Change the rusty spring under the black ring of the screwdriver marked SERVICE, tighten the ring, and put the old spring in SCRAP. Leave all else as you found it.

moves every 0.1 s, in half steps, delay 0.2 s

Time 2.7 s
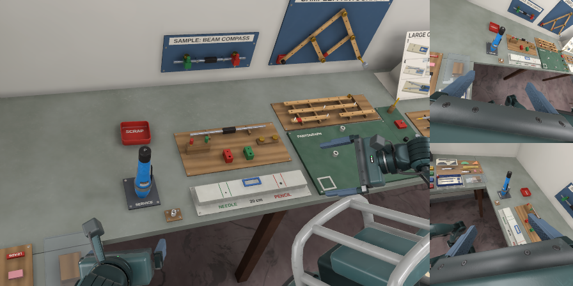C548 R600682401424562518492464593110e697699394 L492683340514568572597475505110e470701253

hold
B503502500
B510507501
B520515502
B530522503
B539527504
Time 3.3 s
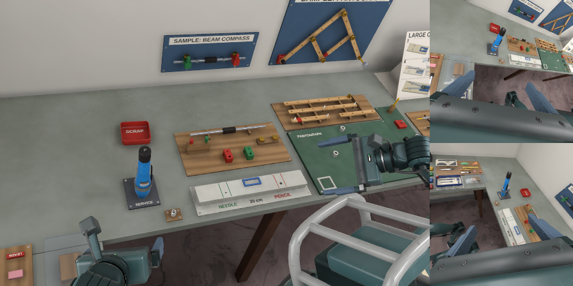C548 R597682402423562518492463593110e695699395 L489683341514568572597475505110e468701254

B544531505
B547533505
B547533505
B545532504
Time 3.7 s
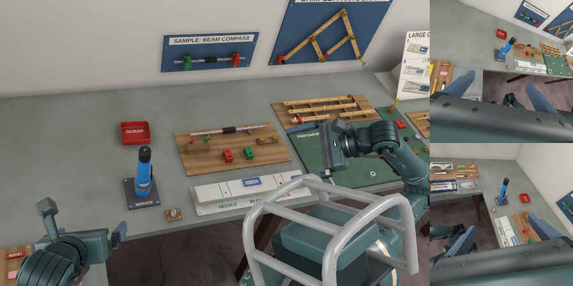C548 R577682411423562517491464593110e677699404 L470683349513568572597475506110e451701261

B541529504
B535525504
B526519503
B517512502
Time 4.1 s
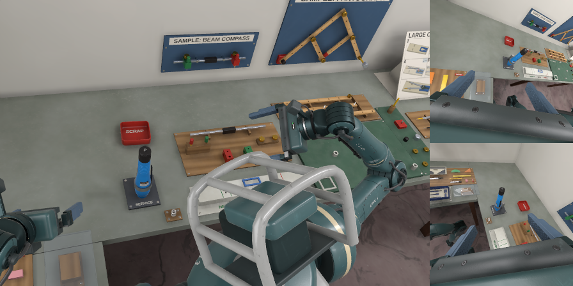C548 R554682421423562516490464593110e654699415 L447683357512568572596475507110e430701269

hold
hold
hold
hold
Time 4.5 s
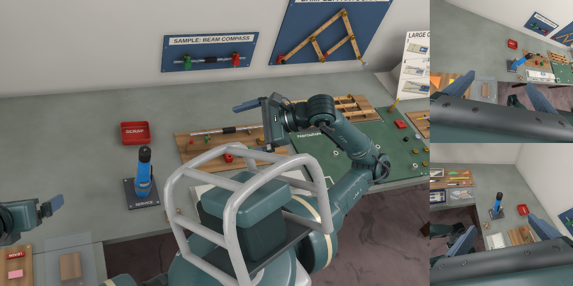C548 R546682424423562516489464593110e644699420 L440683360512568572596475508110e421701272

hold
hold
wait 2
L501496502501500497500
L501488504505500496500
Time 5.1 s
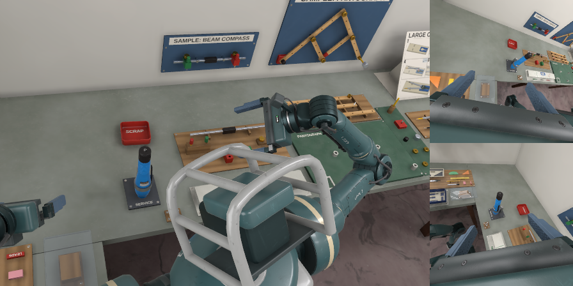C548 R547682424423562516489464593110e645699420 L441683359512568572596475508110e422701272

L500478504510500492500
L500468506514498486500e494512513
L501460508517498483500e494512513
L501452508519500482500e493510516
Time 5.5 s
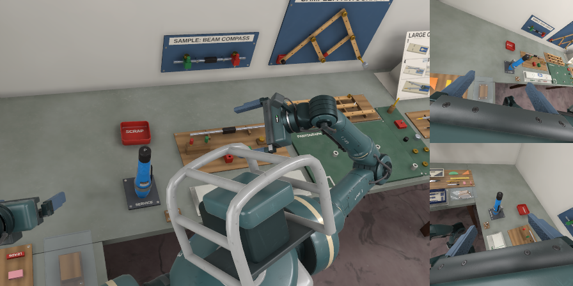C548 R547682424423562516489464593110e644699420 L441680360514565575596471507110e421702272

L501442508522502479500e492512518
L503432507524502473500e491510521
L502422506527504470500e489510528
L503414503529506469500e488510530
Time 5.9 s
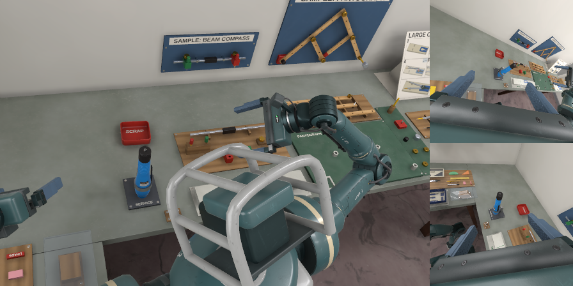C548 R547682424423562516489464593110e644699420 L441670362523551583590457502110e420704275

L504416499528510472500e488508535
L510438498522518485500e485510553
L518474508511526506500e481512572
L523504532506534526500e481508589
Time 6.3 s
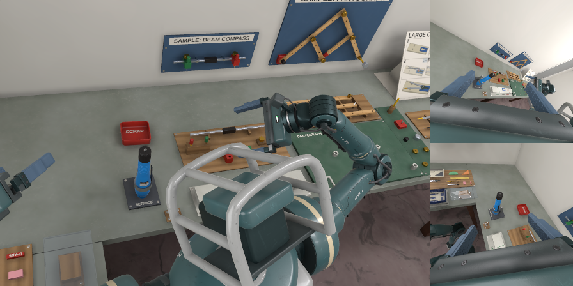C548 R547682424423562516489464593110e645699420 L442653362536528589579440487110e418705282

L524524566503538535500e485500605
L528536592501538536500e492494604
L537542604499536537500e499486601
L547546604500536539500e506480597
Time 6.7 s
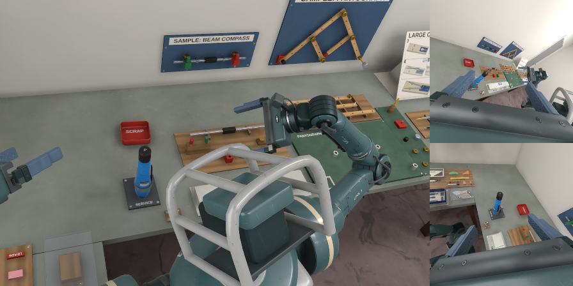C548 R547682424423562516489464593110e644699420 L447651369552529580580452465110e414706300

L560548603500538543500e512470596
L571552597499538548500e518460594
L576554590498540550500e526458589
L577556579498540550500e531454584
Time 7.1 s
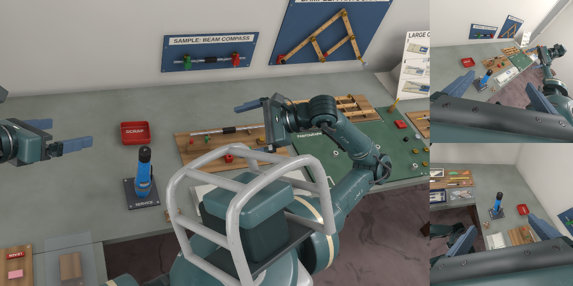C548 R547682424423562516489464593110e644699420 L457661392562547563578476442110e415702322

L575558569497538553500e536448576
Re503498497 L571558560498536555500e540446568
L561556551497536553500e544446562
L554554543496534551500e545448553
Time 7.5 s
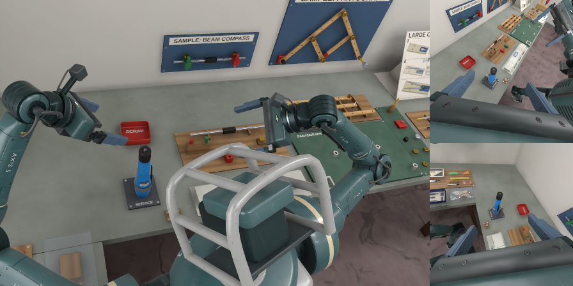C548 R547682424423562516489464593110e644699420 L474673409556571544560502420110e422691341

L542550535498532548500e544452545
L533544530496528545500e543456539
L525538525495524543500e543460532
L516532519496522538500e538464526
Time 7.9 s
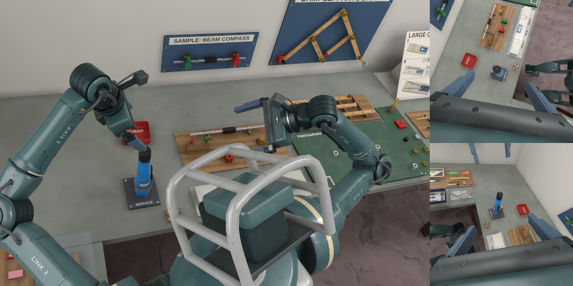C548 R547682424423562516489464593110e644699420 L486684419534589530533518408110e432680353

L508526516498518533500e533466519
L505520513498514527500e527474515
L504516509498512522500e525480514
L503510507498508516500e519486510
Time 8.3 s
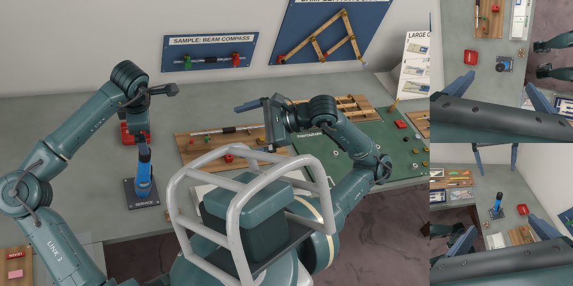C548 R547682424423562516489464593110e645699420 L490692423511597523512522403110e440672359

L500506504497504510500
hold
L500500500
hold
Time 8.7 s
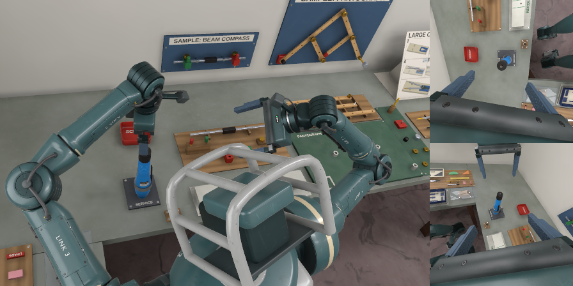C548 R547682424423562516489464593110e644699420 L490694425500598521503521402110e444669361

hold
R500504504497506497460 L499508503497500499460
R498510507491512495460 L500520506494500500460
R497518514486518493460 L501540513487500501460
R497524519482524492465 L501554519483500500461
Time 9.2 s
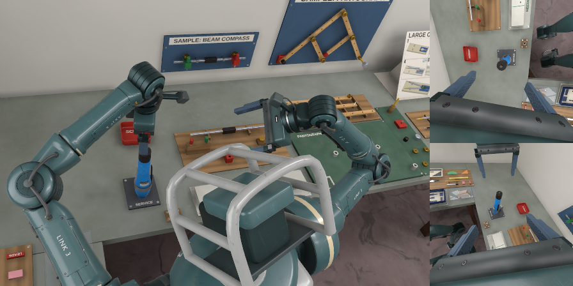C548 R547683424424563517492465593099e644699421 L490695425500598519502519402101e444669361

R495526521479528491500 L500562522480500499500
R495526519481530490500 L499560520480500499500
R495524519483530490500 L499544513485500500500
R495524519484530491500 L501526508491500499500e513502510
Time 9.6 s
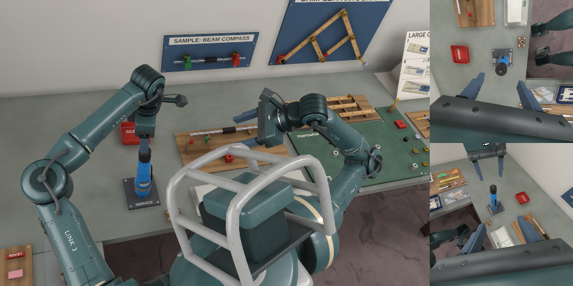C548 R546688428432570520507479597063e639699425 L490707429500600506503506400067e448674366

R497524520484530491500 L501510504e505494502
R497526520484532493500
R495526519486532493500
R495524519488532492500
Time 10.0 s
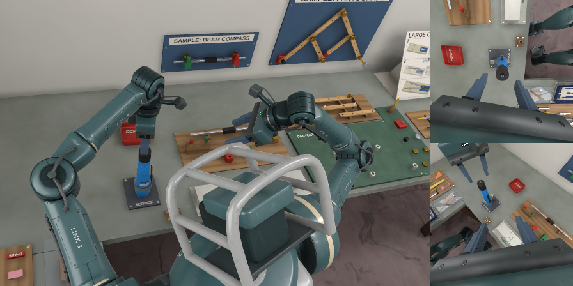C548 R545693432442578525528490595060e634699429 L491712431500600500502500400058e451676369

R497524520489534494500
R497524520489534494500
R497524519489534494500 L500500500
R495524519491534495500e479494513
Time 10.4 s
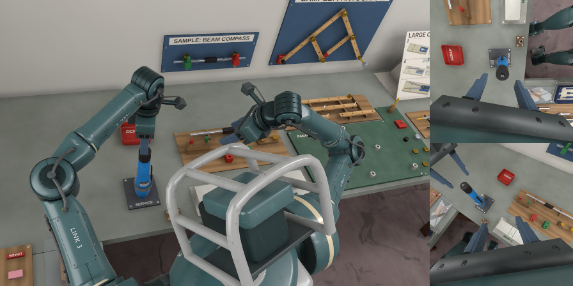C548 R544699437453583530551497586060e629699432 L490712431500600501503501400058e451676369

R495524519494534496500e488486507 Le500502500
R497524519494536496500e489480504
R497524519494536496500e487478505
R497522519494532496500e489480504
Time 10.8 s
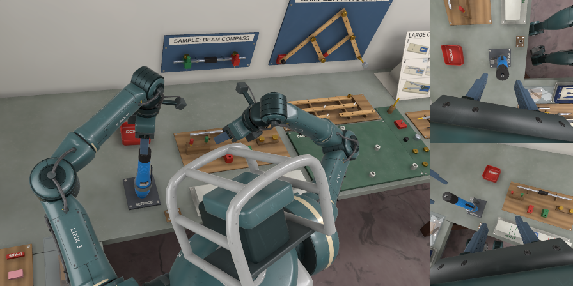C548 R543704441465587536571500570060e624697435 L490712431500600501503501400058e451676369

R498518516497526497500e489486504
R500512511499520498500e491492504
R500506504
hold
